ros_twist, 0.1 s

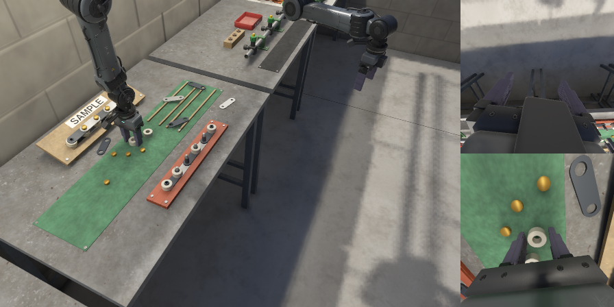R -35 -505 869, 0 0 -100, -96 -26 0, 45. L 526 185 1041, 0 0 -100, 0 -100 0, 94. Base. Camera 831 -975 1726, -45 54 -71, 76 65 2

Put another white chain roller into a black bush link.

right_twist: {linear: {x: 0.000, y: 0.000, z: 0.000}, angular: {x: 0.00, y: 0.00, z: 0.00}}
right_gripper: {position: 0.005}
left_twist: {linear: {x: 0.000, y: 0.000, z: 0.000}, angular: {x: 0.00, y: 0.00, z: 0.00}}
left_gripper: {position: 0.094}
cmd_vel: {linear: {x: 0.000, y: 0.000}, angular: {z: 0.00}}
